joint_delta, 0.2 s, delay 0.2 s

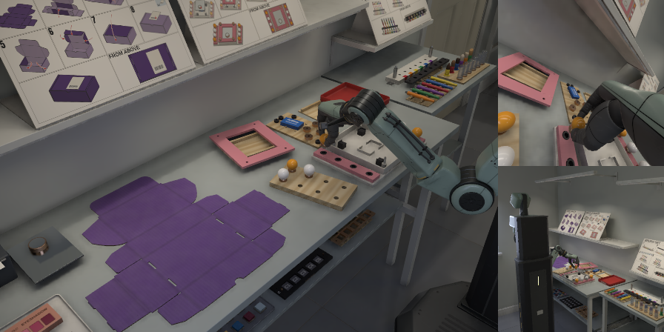R joints 64 18 112 -42 -93 39, 201 -569 880, -14 -24 -96, -48 -83 28, 12, tips 20 34 148, 21 76 150, 8 54 76, -13 51 67. Torso joints 534. Base. Camera 1216 152 1623, -57 -59 -57, -71 71 -2

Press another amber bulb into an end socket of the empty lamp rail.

R499484483500524523488t504526491i504475491m500500501r500499501 B500500500
